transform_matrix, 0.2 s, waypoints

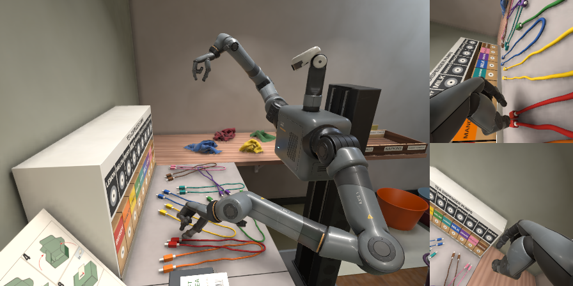R 463 -350 501, 14 7 -99, 99 2 14, 12, tips 17 26 124, 25 66 125, 6 44 75, -13 40 67. L 560 234 47, 66 10 -74, -35 92 -19, 8, tips 17 -29 123, 25 -63 125, 6 -44 75, -13 -40 66. Base. Camera 537 851 567, -12 -94 -33, -99 13 1
right matrix: -0.030 0.989 0.142 0.463 0.997 0.020 0.069 -0.350 0.066 0.143 -0.988 0.501; gripper: 0.012; thumb: 0.017 0.026 0.124; index: 0.025 0.066 0.125; middle: 0.006 0.044 0.075; ring: -0.013 0.040 0.067
left matrix: -0.661 -0.351 0.663 0.560 -0.388 0.916 0.099 0.234 -0.643 -0.192 -0.742 0.047; gripper: 0.008; thumb: 0.017 -0.029 0.123; index: 0.025 -0.063 0.125; middle: 0.006 -0.044 0.075; ring: -0.013 -0.040 0.066
base: 0.000 0.000 0.000

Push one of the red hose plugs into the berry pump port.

right matrix: -0.030 0.990 0.141 0.463 0.997 0.020 0.070 -0.350 0.066 0.143 -0.988 0.501; index: 0.026 0.067 0.125; middle: 0.006 0.043 0.075
left matrix: -0.661 -0.351 0.663 0.579 -0.388 0.917 0.099 0.244 -0.642 -0.192 -0.742 0.041; gripper: 0.003; thumb: 0.017 -0.033 0.123; index: 0.025 -0.058 0.125; middle: 0.006 -0.044 0.076
